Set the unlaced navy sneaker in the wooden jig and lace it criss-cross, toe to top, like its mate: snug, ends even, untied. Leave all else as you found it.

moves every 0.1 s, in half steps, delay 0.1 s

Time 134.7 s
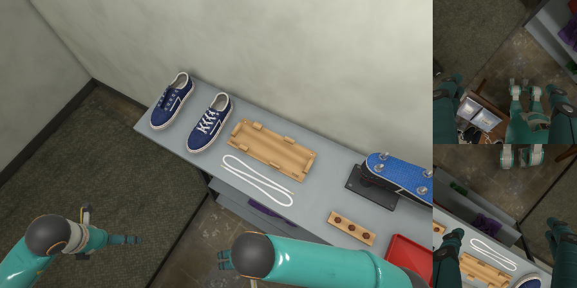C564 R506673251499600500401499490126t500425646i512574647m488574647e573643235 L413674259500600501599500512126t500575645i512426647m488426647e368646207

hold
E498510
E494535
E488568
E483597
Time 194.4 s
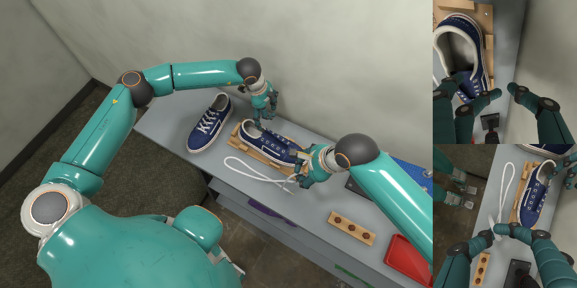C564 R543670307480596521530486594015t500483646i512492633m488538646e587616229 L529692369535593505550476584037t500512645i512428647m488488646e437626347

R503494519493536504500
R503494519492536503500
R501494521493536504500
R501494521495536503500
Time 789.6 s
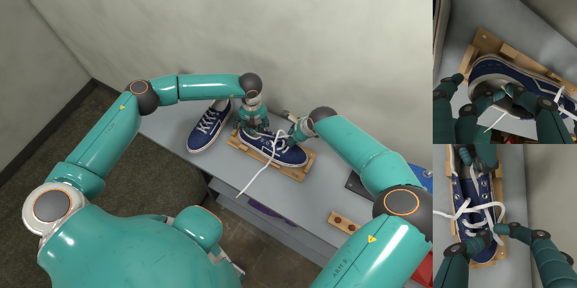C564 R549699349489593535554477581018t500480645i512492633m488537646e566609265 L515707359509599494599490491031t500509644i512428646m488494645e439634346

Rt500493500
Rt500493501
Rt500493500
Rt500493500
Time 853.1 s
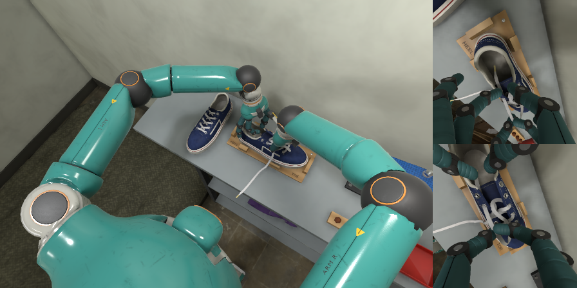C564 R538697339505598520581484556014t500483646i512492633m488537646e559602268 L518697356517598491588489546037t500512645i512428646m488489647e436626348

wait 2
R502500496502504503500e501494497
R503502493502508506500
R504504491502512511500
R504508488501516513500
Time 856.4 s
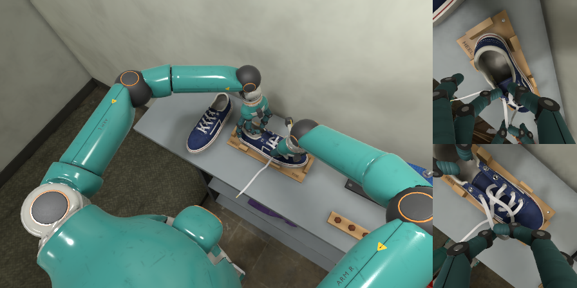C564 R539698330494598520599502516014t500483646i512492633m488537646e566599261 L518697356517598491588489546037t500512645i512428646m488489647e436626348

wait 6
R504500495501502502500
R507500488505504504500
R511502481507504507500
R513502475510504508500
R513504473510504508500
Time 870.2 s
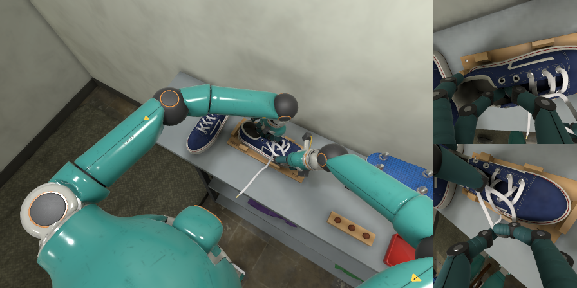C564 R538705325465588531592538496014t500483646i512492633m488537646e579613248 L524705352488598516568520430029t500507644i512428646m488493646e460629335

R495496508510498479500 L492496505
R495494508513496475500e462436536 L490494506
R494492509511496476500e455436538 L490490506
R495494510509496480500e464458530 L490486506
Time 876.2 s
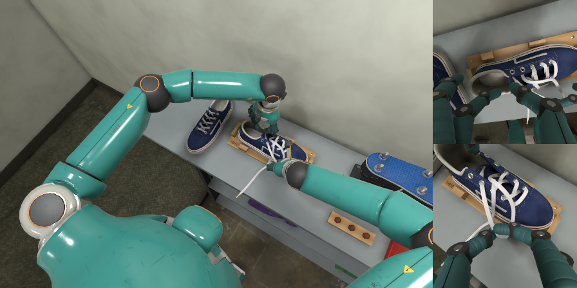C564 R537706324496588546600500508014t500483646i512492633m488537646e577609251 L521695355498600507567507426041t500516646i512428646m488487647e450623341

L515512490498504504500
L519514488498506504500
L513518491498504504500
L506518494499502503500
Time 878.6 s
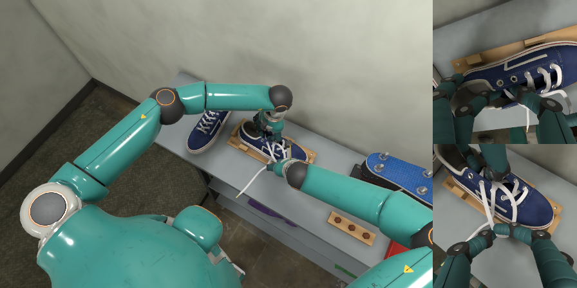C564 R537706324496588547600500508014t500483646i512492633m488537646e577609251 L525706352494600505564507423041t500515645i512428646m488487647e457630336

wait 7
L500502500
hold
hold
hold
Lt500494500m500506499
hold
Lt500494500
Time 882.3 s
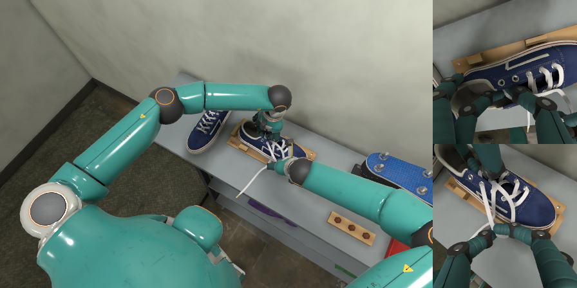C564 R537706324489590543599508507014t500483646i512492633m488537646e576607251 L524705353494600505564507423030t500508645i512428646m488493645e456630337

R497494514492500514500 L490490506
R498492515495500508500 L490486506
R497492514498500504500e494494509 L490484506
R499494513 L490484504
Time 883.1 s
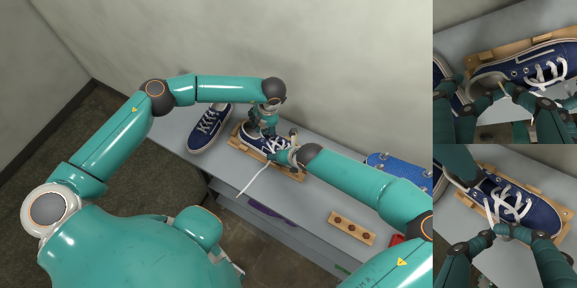C564 R535703330483590539598516507014t500483646i512492633m488537646e574606254 L520700355494600505564507423030t500508645i512428646m488493645e452627340

hold
Lt500499500
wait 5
Rt500497499
hold
Rt500496499
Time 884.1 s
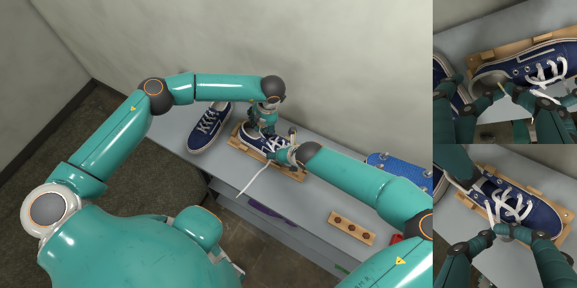C564 R535703330483590539598516507015t500482646i512492633m488537646e573606255 L520699355494600505564507423030t500508645i512428646m488493645e451626341

Rt500495500
Rt500494500
Rt500494500
Rt500494500
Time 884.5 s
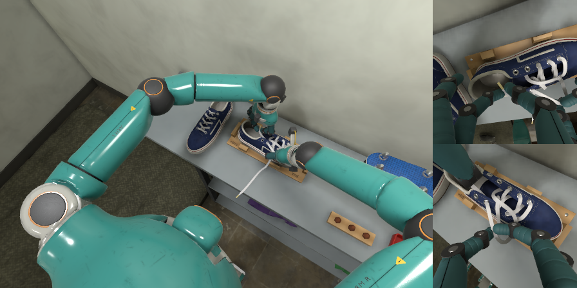C564 R535703330483590539598516507020t500477645i512492633m488537646e573606255 L520699355494600505564507423030t500508645i512428646m488493645e451626341

Rt500493500
Rt500494500
hold
hold
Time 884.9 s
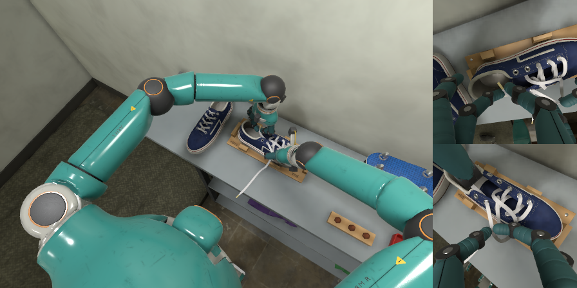C564 R535703330483590539598516507029t500469645i512492633m488537646e573606255 L520699355494600505564507423030t500508645i512428646m488493645e451626341

hold
hold
hold
hold
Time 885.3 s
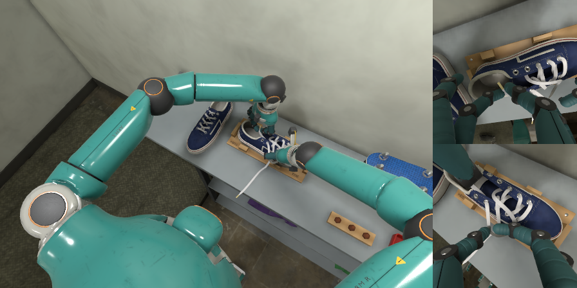C564 R535703330483590539598516507030t500468645i512492633m488537646e573606255 L520699355494600505564507423030t500508645i512428646m488493645e451626341

R499496498
R498492497
R497482495
R497476492
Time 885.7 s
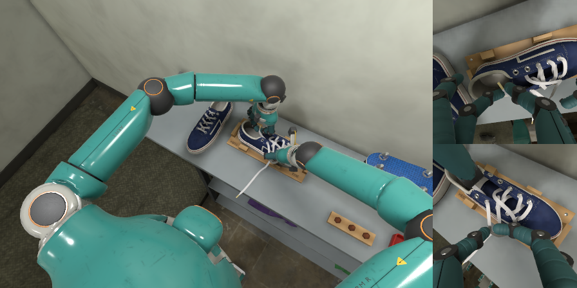C564 R535702330483590539598516507030t500468645i512492633m488537646e574605254 L520699355494600505564507423030t500508645i512428646m488493645e451626341

R504468491501496502500 L498498501
R513466491502492503500 L497494502
R522466498502486506500 L493490504
R528472503503480508500 L490486506500498500500
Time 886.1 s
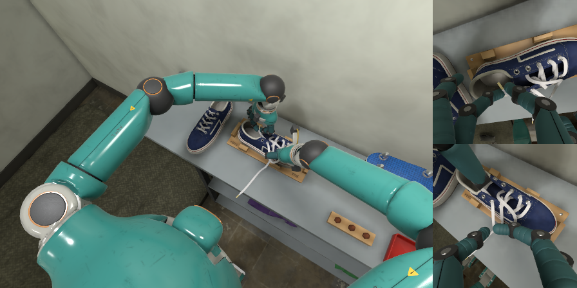C564 R536695328480590540598517511030t500468645i512492633m488537646e577603248 L519698355494600505564507423030t500508645i512428646m488493645e450625341

R533478510505474511500 L486484511500494500500
R535484513506470510500 L481480515501488502500
R536488515506468510500 L478476514503480501500
R533488515508468512500 L477474517504472502500
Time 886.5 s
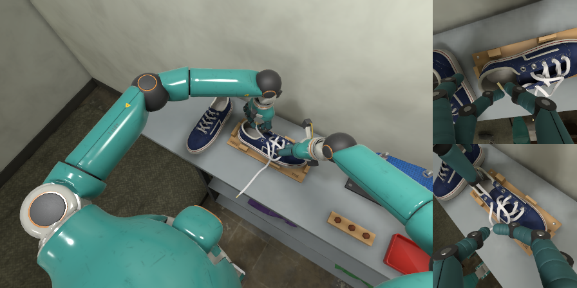C564 R543690330466586537592523530030t500468645i512492633m488537646e582613242 L516694358493600505568508428030t500508645i512428646m488493645e447622343

R527488513508470512500 L477476517504468502500
R525490513505476508500 L477474517506464501500
R518492510503482505500 L476472518507464503500
R510496505502488503500 L476474518507466503500
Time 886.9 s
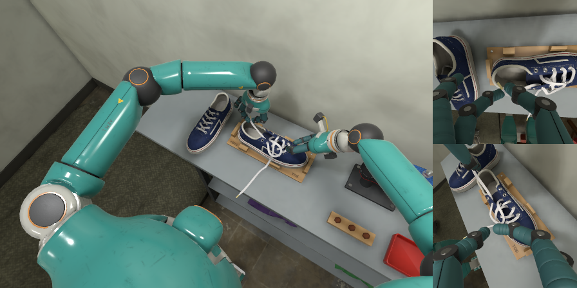C564 R549688333453582532583528549030t500468645i512492633m488537646e582620243 L511688361491599507584511447030t500508645i512428646m488493645e443618345

R504498502 L476476518506466501500
Re498494501 L477474519506464501500
L477472519506464501500
L476474518508466502500
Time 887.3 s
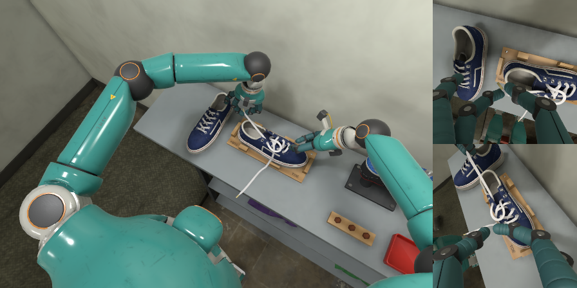C564 R550687333451581531580529552030t500468645i512492633m488537646e582620244 L506683365488599508595514471030t500508645i512428646m488493645e440615346

L477476517508468502500
L477476517507470500500
L479476518504476500500
L482478516503482501500
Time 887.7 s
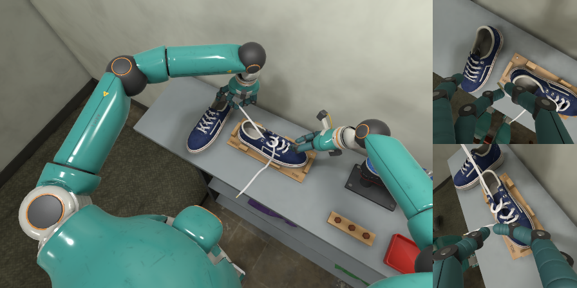C564 R550687333451581531580529552030t500468645i512492633m488537646e582620244 L501677369486598511599515495030t500508645i512428646m488493645e436611347

L484480515503490501500
L485484514501496502500e489484502
L486486511e491486501
L489486512500500500500
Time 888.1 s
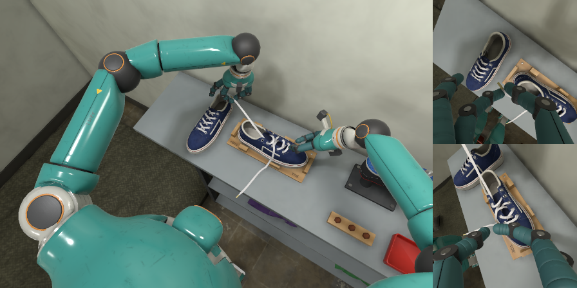C564 R550687333451581531581529552030t500468645i512492633m488537646e582621244 L497673372484598511599516502030t500508645i512428646m488493645e434608347

L491488508
L493496504
hold
hold
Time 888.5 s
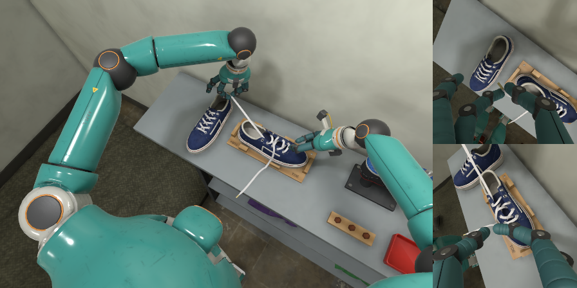C564 R550687333451581531581529552030t500468645i512492633m488537646e582620244 L495671374484598511599516502030t500508645i512428646m488493645e433608347

hold
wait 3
L499498503
L496496505
L494492506
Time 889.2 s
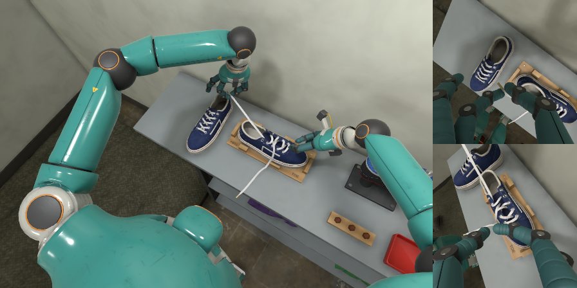C564 R550687333451581531581529552030t500468645i512492633m488537646e582620244 L495671375484598511599516502030t500508645i512428646m488493645e433607347

L491490508
L489490509
L489490509
L491488508
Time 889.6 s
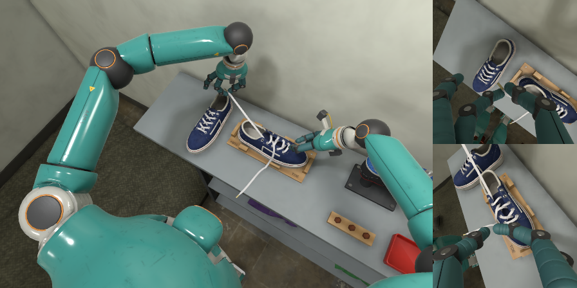C564 R550687333451581531581529552030t500468645i512492633m488537646e582620244 L493669376484598511599516502030t500508645i512428646m488493645e431606348

L492488510
L492490510
L492490510
L489488509
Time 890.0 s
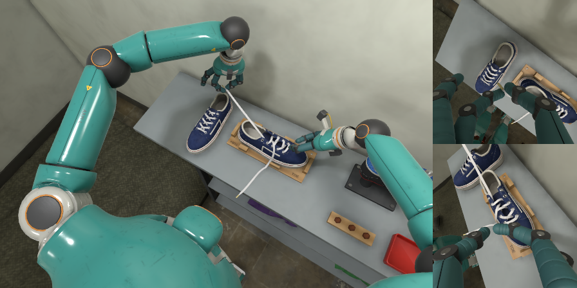C564 R550687333451581531581529552030t500468645i512492633m488537646e582620244 L491667378484598511599515502030t500508645i512428646m488493645e430605348

L489490509
L493492507
L496494505
hold
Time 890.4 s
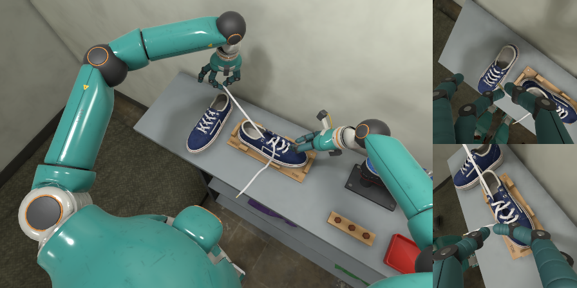C564 R550687333451581531581529552030t500468645i512492633m488537646e582620244 L489665380484598511599515502030t500508645i512428646m488493645e429605348

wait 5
L498498501
L497496502
L495496503
L496496505
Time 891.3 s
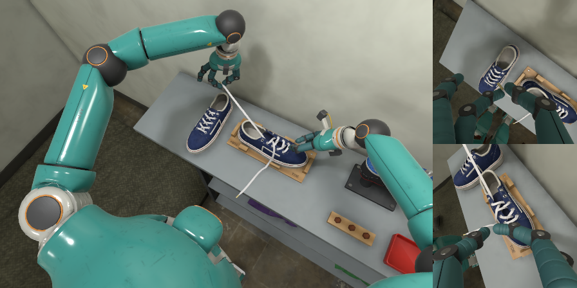C564 R550687333451581531581529552030t500468645i512492633m488537646e582620244 L489664380484598511599516502030t500508645i512428646m488493645e428604348

hold
hold
hold
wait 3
L494506494499496498500
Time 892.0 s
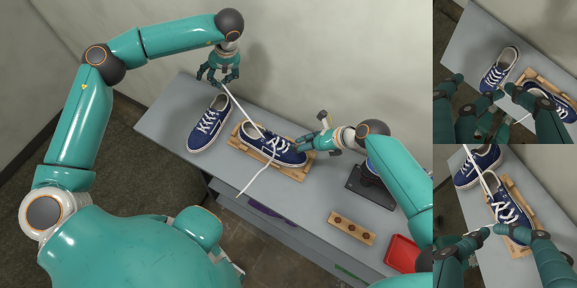C564 R550687333451581531581529552030t500468645i512492633m488537646e582620244 L488664381484598511599516502030t500508645i512428646m488493645e428604348

R498500501 L488512489498492497500
R489496505501498502500 L478520483496486493500
R478488510505496504500 L471528476495482492500
R459480517507492507500 L462536470494478487500
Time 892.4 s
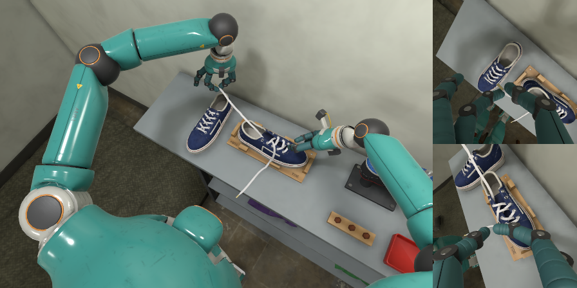C564 R548686334449580532579529553030t500468645i512492633m488537646e582621244 L484668377488599507599511511030t500508645i512428646m488493645e421606350

R438474523508488509500 L456542464493474485500
R423476528512486511500 L455542462491472487500
R413478534515484512500e481514533 L456542464491472487500
R408488535516484514500e475520539 L456544464491472487500
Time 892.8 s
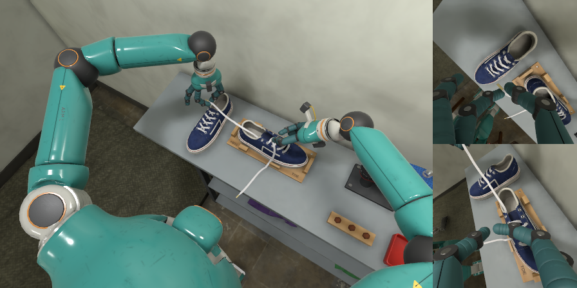C564 R532681340440573532571530564030t500468645i512492633m488537646e579623250 L475677369498600501595502530030t500508645i512428646m488493645e405609351

R407494536517484515500e473530539 L456544464491474487500
R408502535517484515500e471540540 L460538466492476488500
R407506533517484515500e466546540 L466534472494478490500
R410518529517486515500e466552536 L475524480495484492500
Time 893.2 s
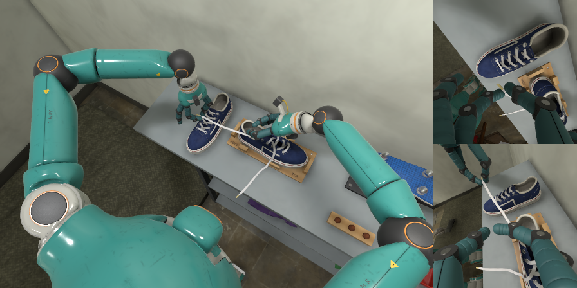C564 R511681348429562532559529575030t500468645i512492633m488537646e572631259 L467685362507600496588495547030t500508645i512428646m488493645e391612349

R412526523519486514500 L484514486497490495500
R423538513517488513500 L493508493
R436540508514490510500
R454534503510494508500
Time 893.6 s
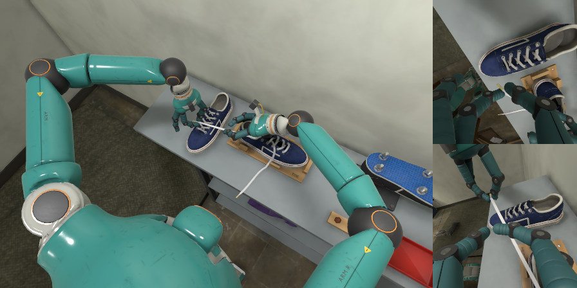C564 R494688351420552532549524584030t500468645i512492633m488537646e565643264 L465687360510599495586494551030t500508645i512428646m488493645e388612349

R468524502506496506500
R486512500504498502500
hold
hold
